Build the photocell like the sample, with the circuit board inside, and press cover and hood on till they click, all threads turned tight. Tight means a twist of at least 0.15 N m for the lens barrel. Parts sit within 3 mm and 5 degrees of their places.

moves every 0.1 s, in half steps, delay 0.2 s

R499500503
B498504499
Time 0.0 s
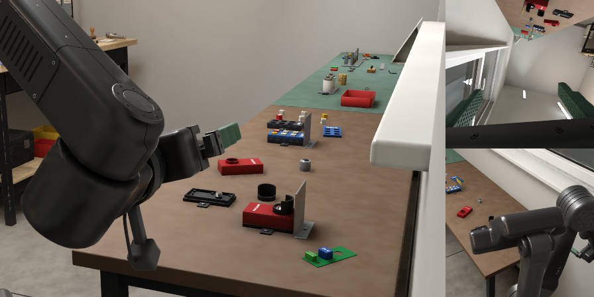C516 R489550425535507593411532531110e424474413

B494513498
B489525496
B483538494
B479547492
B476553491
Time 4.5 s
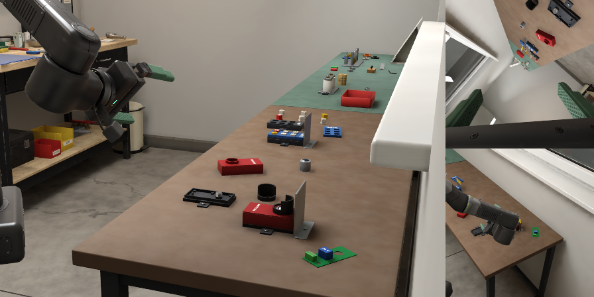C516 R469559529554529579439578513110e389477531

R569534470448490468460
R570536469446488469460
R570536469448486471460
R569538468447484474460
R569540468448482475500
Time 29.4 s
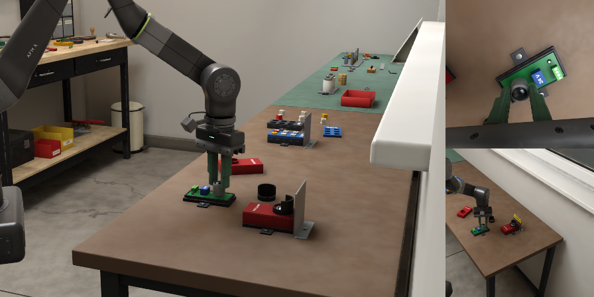C516 R497615571500600500442500581027e428495571

hold
hold
R497498499
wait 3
R497498499500500500510
R497498499500500500508
hold
hold
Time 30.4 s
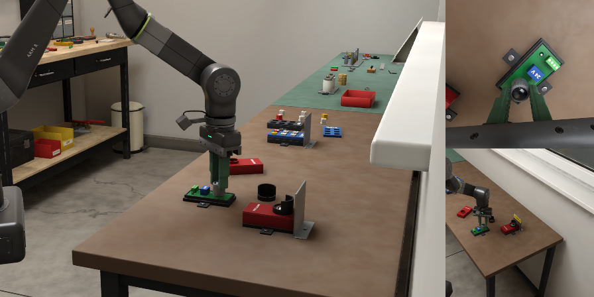C516 R497615571500600500450500587027e428495571

R500500500500484500500
R498502501500442500500
R498502501500408500500
R497500499500394500500
R497500499500392500500
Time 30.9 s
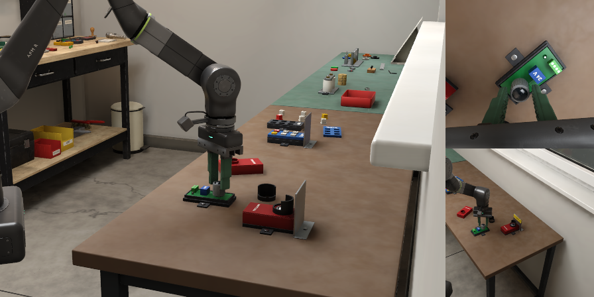C516 R497616571500600500428500570035e429495571

R497498499500392500500
R498498501500390500500
R500498500500390500500
R500500500500392500500
R497500499500392500500
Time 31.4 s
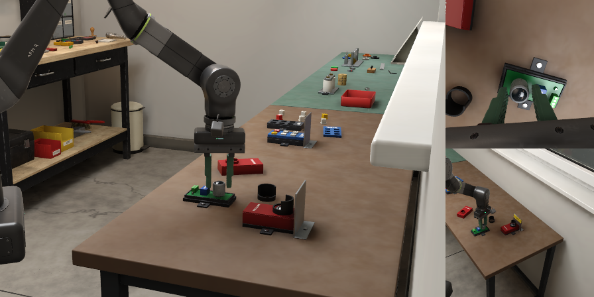C516 R497616571500600500403500476035e429495572

R497498499500392500500
R497498499500392500500
R498498501500390500500
R498498501500390500500
R500498500500392500500
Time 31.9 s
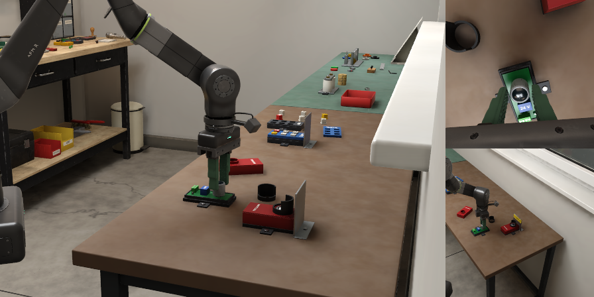C516 R497616571500600500468500405035e428495572

R499500498500392500500
R497500499500390500500
R497498499500390500500
R498498501500392500500
R498498501500392500500
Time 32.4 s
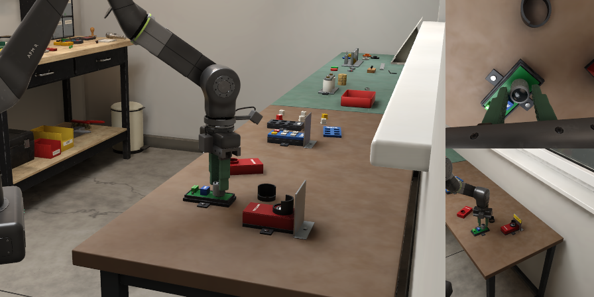C516 R497616571500600500564500423035e429495571

R497498499500392500500
R499498498500392500500
R499500498500390500500
R498500501500390500500
R498498501499392498500
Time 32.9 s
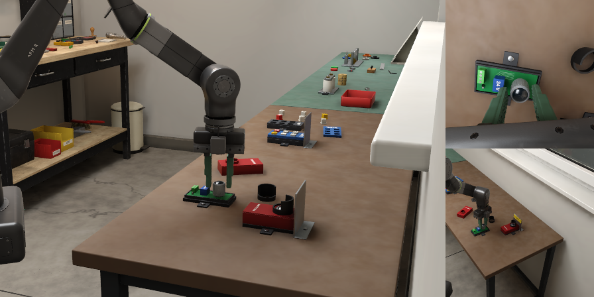C516 R497616571500600500599500513035e429495571

R497498499499392498500
R497498499500392500500
R497498499500392500500
R498498501500408500500
R498498501500448500500
